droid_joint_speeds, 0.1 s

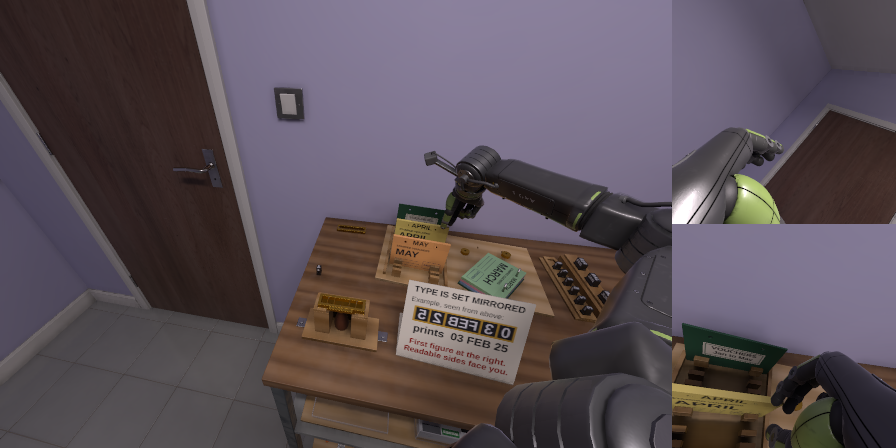R joints 112 88 -113 86 -116 73 -104, 432 -627 146, 10 16 -98, 33 -94 -12, 17, tips 15 31 124, 24 63 125, 6 63 125, -10 40 66, -22 39 60. L joints 20 37 58 140 69 -71 78, 342 377 493, 75 -65 12, -57 -73 -38, 96, tips 15 12 123, 21 -106 124, 4 -106 125, -13 -107 122, -28 -104 102. Torso joints 439. Base. Head -33 36. Camera 94 -49 574, 68 -44 -59, -54 -84 0

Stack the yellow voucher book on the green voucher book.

[-0.17, -0.39, -0.03, -0.19, -0.14, -0.39, -0.78, 0.82, 0.000, 0.000, 0.000, 0.000, 0.000, 0.000, 0.000, 0.000, 0.000, 0.000, 0.000, 0.000, 0.000, 0.000, 0.000, 0.00, 0.00, 0.00, 0.00, 0.00, 0.00, 0.00, 0.00, 0.000, 0.000, 0.000, 0.000, 0.000, 0.000, 0.000, 0.000, 0.000, 0.000, 0.000, 0.000, 0.000, 0.000, 0.000, 0.000, 0.000, 0.000, 0.00, 0.00, 0.00]
